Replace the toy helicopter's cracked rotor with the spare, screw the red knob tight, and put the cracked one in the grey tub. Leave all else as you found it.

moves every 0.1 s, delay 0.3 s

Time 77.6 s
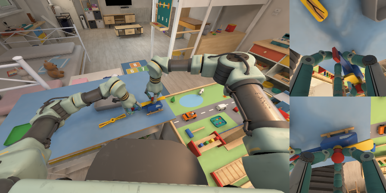C548 R513621354500600500587499450023t500481646i517510646m483510646e573545320 L483633341532594512466500594026t500521646i518489646m481490647e401590307

R500499499500575500500
R500499498500574500500t500515493i480490489
R500498499500574500500
R500498499500575500500
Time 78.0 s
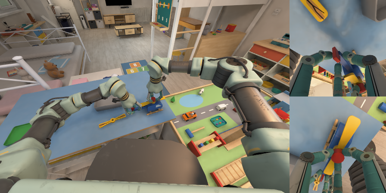C548 R513621354500600500516500401023t500481646i517510646m483510646e574549320 L483633341532594512466500594026t500521646i518489646m481490647e401590307

R501498499500571500500
R501498498500564500500
R501498498500555500500
R500499499500546500500
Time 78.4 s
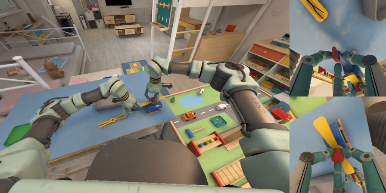C548 R513621354500600500434500425023t500481646i517510646m483510646e575554320 L483633341532594512466500594026t500521646i518489646m481490647e401590307

R500499499500537500500
R500498499501529500500
R500498499501520500500t500515492i479493489m518487489 Lt500499500
R501498499500511500500
